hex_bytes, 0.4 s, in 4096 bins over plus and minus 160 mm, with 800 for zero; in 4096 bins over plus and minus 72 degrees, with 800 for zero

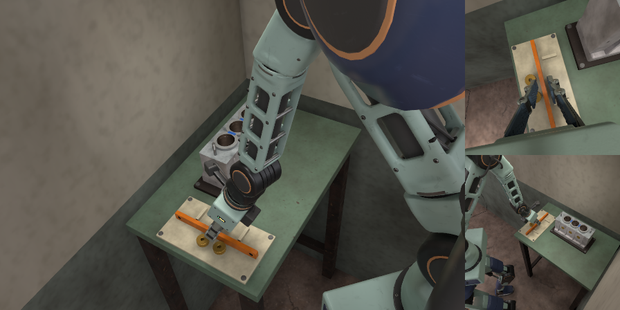R -116 797 562, -36 90 24, 55 0 83, 26. Base. Camera 1643, -7 71 70, 99 10 0

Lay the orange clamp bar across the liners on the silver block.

7FA801800800800800FF3800800800
